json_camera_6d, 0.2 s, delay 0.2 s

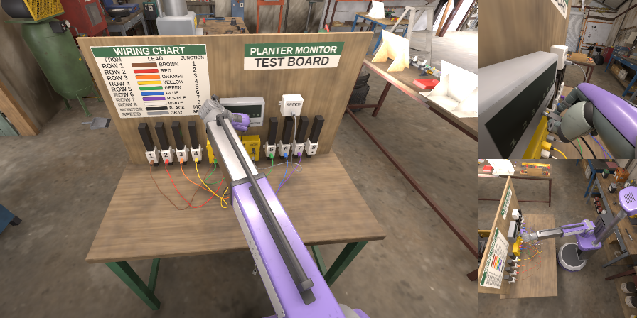R 14 -147 983, 6 27 96, 99 -9 -3, 0, tips 17 38 122, 16 63 122, 7 32 69, -8 28 63, -17 31 56. Base. Camera 1692, 0 -74 -67
{"arm": {"position": [0.014, -0.147, 0.983], "rotation": [-0.082, -0.960, 0.269, 0.995, -0.095, -0.034], "gripper": 0.000, "thumb": [0.017, 0.038, 0.122], "index": [0.016, 0.063, 0.122], "middle": [0.007, 0.032, 0.069], "ring": [-0.008, 0.028, 0.063], "little": [-0.017, 0.031, 0.056]}, "base": [0.000, 0.000, 0.000]}

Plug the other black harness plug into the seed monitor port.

{"arm": {"position": [0.013, -0.153, 0.987], "rotation": [-0.082, -0.960, 0.269, 0.995, -0.095, -0.034], "gripper": 0.000, "thumb": [0.018, 0.054, 0.115], "index": [0.019, 0.045, 0.117], "middle": [0.007, 0.032, 0.069], "ring": [-0.009, 0.029, 0.062], "little": [-0.016, 0.031, 0.056]}, "base": [0.000, 0.000, 0.000]}
